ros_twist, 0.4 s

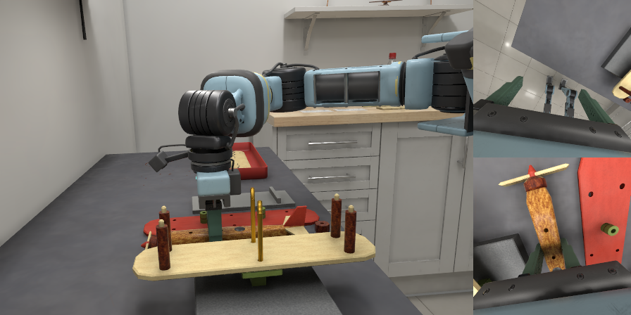R 544 -298 19, -1 0 -100, -25 -97 0, 34. L 445 169 202, 0 0 -100, 0 -100 0, 110. Base. Camera 713 254 288, -35 -91 -22, -93 36 -3

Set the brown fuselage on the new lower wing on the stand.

right_twist: {linear: {x: 0.000, y: 0.000, z: 0.052}, angular: {x: 0.00, y: 0.00, z: 0.00}}
right_gripper: {position: 0.028}
left_twist: {linear: {x: 0.000, y: 0.000, z: 0.000}, angular: {x: 0.00, y: 0.00, z: 0.00}}
left_gripper: {position: 0.110}
cmd_vel: {linear: {x: 0.000, y: 0.000}, angular: {z: 0.000}}
